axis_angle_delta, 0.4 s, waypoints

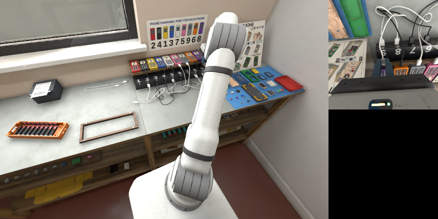R 613 -424 114, 26 -3 -97, 10 99 -1, 11. Base. Camera -6 120 572, 59 -25 -77, -39 -92 0

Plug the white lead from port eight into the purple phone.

position: 1.9 -0.2 -0.1; gripper: 0.0
base: 0.0 0.0 0.0
